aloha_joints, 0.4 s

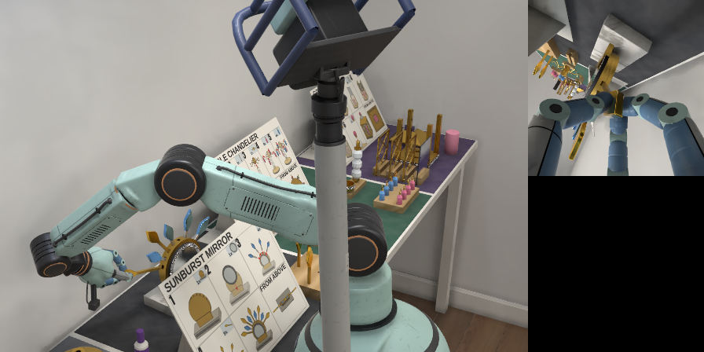R joints -27 59 67 -43 87 49, 546 93 163, -8 -79 -61, 100 -10 -1, 3, tips 0 -11 145, 5 7 143, -6 6 143. Torso joints 322. Base. Camera -514 1253 1153, 45 -78 -43, -87 -50 -1
[-0.468, 1.035, 1.163, -0.752, 1.525, 0.863, 0.02, 0.000, -0.011, 0.145, 0.005, 0.007, 0.143, -0.006, 0.006, 0.143, 0.322, 0.000, 0.000, 0.000]

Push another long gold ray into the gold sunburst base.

[-0.465, 1.038, 1.186, -0.774, 1.517, 0.889, 0.19, 0.000, 0.016, 0.126, -0.021, -0.013, 0.118, 0.020, -0.012, 0.119, 0.322, 0.000, 0.000, 0.000]
